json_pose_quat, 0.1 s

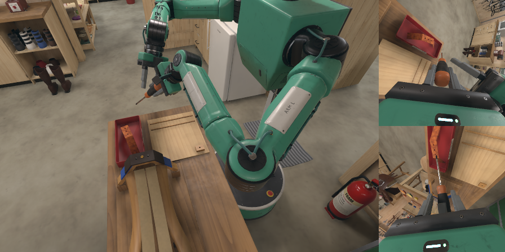R 571 -25 315, 34 45 -83, -83 -27 -48, 46. L 557 9 318, 54 -46 -70, 17 -75 63, 29. Base. Camera 583 676 798, -16 -67 -73, -96 26 -3
{"right": {"position": [0.571, -0.025, 0.315], "rotation": [0.293, -0.795, 0.530, -0.017], "gripper": 0.046}, "left": {"position": [0.557, 0.009, 0.318], "rotation": [0.303, 0.905, 0.175, 0.241], "gripper": 0.029}, "base": [0.000, 0.000, 0.000]}

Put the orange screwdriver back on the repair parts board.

{"right": {"position": [0.578, -0.016, 0.299], "rotation": [0.296, -0.795, 0.529, -0.019]}, "left": {"rotation": [0.304, 0.905, 0.175, 0.241], "gripper": 0.014}}
